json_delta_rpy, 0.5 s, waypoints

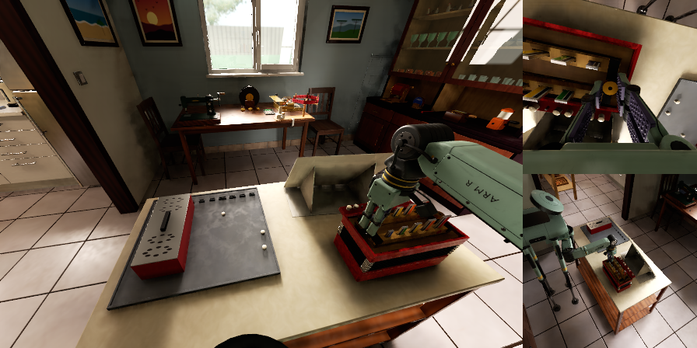R 513 -358 181, 0 0 -100, -25 97 0, 22. Base. Camera 243 -11 572, 81 -11 -58, -13 -99 0

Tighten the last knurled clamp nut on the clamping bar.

{"arm": {"position": {"x": 0.0, "y": 0.2, "z": -1.1}, "rotation": {"roll": 0.1, "pitch": 0.0, "yaw": 49.8}, "grip": 0.31}, "base": {"forward": 0.0, "left": -0.1, "turn_left": 0.0}}
